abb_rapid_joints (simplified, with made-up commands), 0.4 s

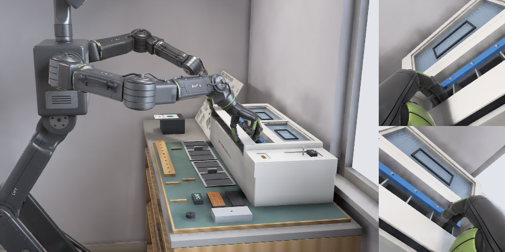R joints 83 48 -86 85 58 -56 45, 629 -266 179, 6 1 -100, 100 1 6, 37, tips 16 22 124, 25 74 125, 7 74 125, -10 43 56, -22 42 51. L joints 102 32 -116 85 62 -50 69, 635 163 179, 7 1 -100, -100 0 -7, 37, tips 16 -22 124, 24 -74 125, 6 -74 125, -10 -43 56, -22 -42 51. Torso joints 449. Base. Camera 196 -1763 639, 15 95 -26, 99 -16 1
T_ROB_R: MoveAbsJ [82.9,48.4,-86.2,85.3,58.4,-56.4,45.2], v10, fine, tool0;
T_ROB_R: g_MoveTo 37.0;
T_ROB_R: Set_thumb [15.7,21.9,124.2];
T_ROB_R: Set_index [24.6,74.0,125.5];
T_ROB_R: Set_middle [6.6,73.7,125.4];
T_ROB_R: Set_ring [-9.7,43.0,55.7];
T_ROB_R: Set_little [-22.1,41.7,51.0];
T_ROB_L: MoveAbsJ [101.8,32.1,-115.7,84.8,62.0,-50.2,68.9], v10, fine, tool0;
T_ROB_L: g_MoveTo 37.0;
T_ROB_L: Set_thumb [15.5,-21.8,124.1];
T_ROB_L: Set_index [24.0,-73.7,125.1];
T_ROB_L: Set_middle [6.5,-73.9,125.3];
T_ROB_L: Set_ring [-10.1,-42.5,56.1];
T_ROB_L: Set_little [-22.0,-42.0,50.9];
Set_torso [449.0];
Set_base [0.0,0.0,0.0];

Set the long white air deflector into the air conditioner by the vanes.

T_ROB_R: MoveAbsJ [83.2,48.4,-86.1,85.2,58.8,-56.9,44.8], v10, fine, tool0;
T_ROB_R: g_MoveTo 49.7;
T_ROB_R: Set_thumb [15.8,14.1,124.3];
T_ROB_R: Set_index [23.5,78.4,125.7];
T_ROB_R: Set_middle [6.6,79.2,125.5];
T_ROB_R: Set_ring [-9.7,42.0,59.7];
T_ROB_R: Set_little [-21.1,38.7,54.0];
T_ROB_L: MoveAbsJ [102.2,32.4,-115.4,85.0,62.7,-50.4,68.4], v20, fine, tool0;
T_ROB_L: g_MoveTo 48.8;
T_ROB_L: Set_thumb [15.6,-14.8,124.1];
T_ROB_L: Set_index [24.0,-78.7,125.1];
T_ROB_L: Set_middle [6.5,-78.4,125.3];
T_ROB_L: Set_ring [-10.1,-41.5,60.1];
T_ROB_L: Set_little [-21.0,-39.0,54.9];
Set_base [0.0,0.1,0.0];
